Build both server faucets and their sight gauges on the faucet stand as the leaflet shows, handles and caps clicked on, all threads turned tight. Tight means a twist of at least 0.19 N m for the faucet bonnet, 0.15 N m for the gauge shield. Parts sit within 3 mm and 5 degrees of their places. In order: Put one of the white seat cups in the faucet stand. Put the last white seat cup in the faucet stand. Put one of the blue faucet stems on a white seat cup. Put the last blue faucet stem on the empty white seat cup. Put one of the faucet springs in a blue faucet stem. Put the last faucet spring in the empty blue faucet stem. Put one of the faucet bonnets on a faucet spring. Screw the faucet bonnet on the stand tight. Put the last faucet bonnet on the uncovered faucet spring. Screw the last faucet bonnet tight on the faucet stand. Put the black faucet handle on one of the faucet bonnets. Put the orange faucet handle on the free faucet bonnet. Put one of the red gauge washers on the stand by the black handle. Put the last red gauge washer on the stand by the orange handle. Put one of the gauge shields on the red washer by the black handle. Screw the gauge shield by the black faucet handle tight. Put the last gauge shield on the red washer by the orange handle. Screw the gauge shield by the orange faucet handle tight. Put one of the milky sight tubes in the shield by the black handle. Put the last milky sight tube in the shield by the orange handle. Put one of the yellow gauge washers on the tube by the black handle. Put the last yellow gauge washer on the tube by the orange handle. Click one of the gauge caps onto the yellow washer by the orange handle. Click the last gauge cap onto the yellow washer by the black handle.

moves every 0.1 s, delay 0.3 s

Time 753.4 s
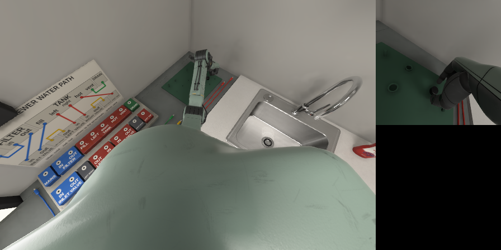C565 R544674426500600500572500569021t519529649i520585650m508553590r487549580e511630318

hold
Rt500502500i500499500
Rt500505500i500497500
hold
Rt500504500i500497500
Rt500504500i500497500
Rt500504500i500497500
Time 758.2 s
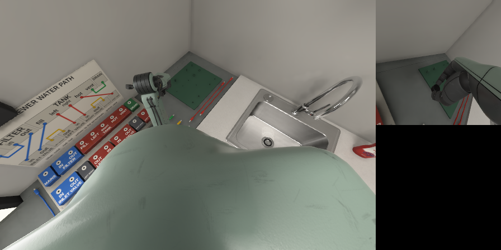C565 R466642363502600508518492598008t520539648i521578650m508554576r487552567e485654279

R443497473501482501500
R444495472502483501500
R445494470502483501500
R446493469501484501500
R448492470501485502500
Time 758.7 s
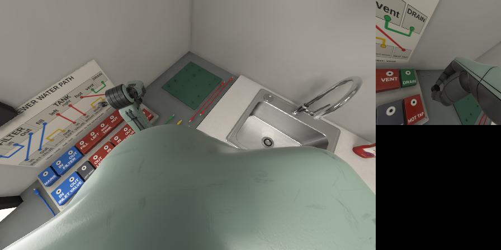C565 R435640349499599511487489598008t520539648i521578650m508554576r487552567e477655273

R450491470501486502500
R454491471501487501500
R458492473501488501500
R463492476500489502500
R468493478500490502500
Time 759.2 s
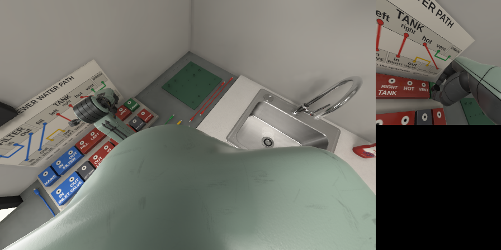C565 R406636333494599514460485590008t520539648i521578650m508554576r487552567e467653269

R474494482501491501500
R478494485501493501500
R485496489500495501500
hold
hold
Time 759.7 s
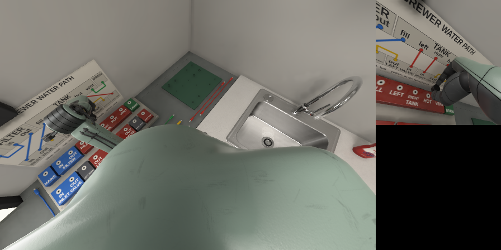C565 R387632320491599514443483580008t520539648i521578650m508554576r487552567e458650267

hold
hold
hold
hold
B500500503
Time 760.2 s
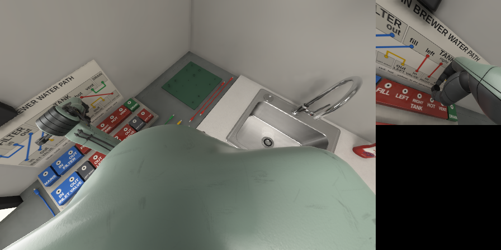C565 R383631318489598514439482578008t520539648i521578650m508554576r487552567e456649267

B500500509
B500500516
B500500523
R499500499 B500500528
B500500534
